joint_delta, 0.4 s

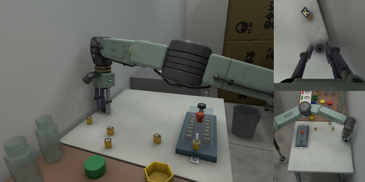R joints -46 109 99 61 75 93 -99, 846 200 24, 1 11 -99, 100 -6 0, 40. Torso joints 475. Base. Camera 319 585 332, 62 -70 -36, -76 -65 -5

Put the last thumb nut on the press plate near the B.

R500500501502501499499483 B500500500
